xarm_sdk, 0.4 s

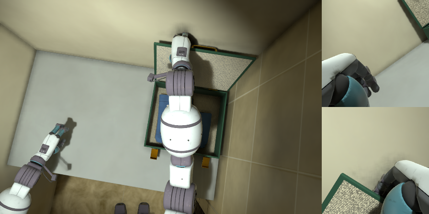R 991 -340 453, 30 -6 -95, 93 -18 31, 38, tips 21 29 153, 30 87 155, 6 88 154. L 676 238 142, 40 -14 -91, -86 29 -42, 46, tips 21 -25 153, 30 -90 154, 6 -91 155. Base. Camera 629 -265 1330, 15 0 -99, -2 -100 0
right.set_servo_cartesian([990.8, -340.4, 453.0, 162.1, -0.1, 79.3])
right.set_gripper_position(274)
right.move_thumb(21.2, 28.7, 153.4)
right.move_index(29.8, 87.3, 154.7)
right.move_middle(5.8, 87.5, 154.3)
left.set_servo_cartesian([676.2, 238.4, 142.3, -154.9, -0.1, -108.5])
left.set_gripper_position(327)
left.move_thumb(21.3, -24.6, 153.3)
left.move_index(30.0, -90.4, 154.4)
left.move_middle(6.0, -90.9, 154.6)
base.move(0.0, 0.0, 0.0)

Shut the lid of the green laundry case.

right.set_servo_cartesian([990.9, -340.7, 447.6, 162.1, -0.2, 79.2])
right.set_gripper_position(275)
right.move_thumb(21.4, 29.1, 153.4)
right.move_middle(5.8, 87.6, 154.3)
left.set_servo_cartesian([676.2, 238.2, 142.2, -154.9, -0.1, -108.5])
left.set_gripper_position(324)
left.move_thumb(21.9, -24.0, 152.8)
left.move_index(29.2, -90.8, 154.6)
left.move_middle(6.1, -90.4, 154.5)
base.move(-0.1, 0.0, 0.0)
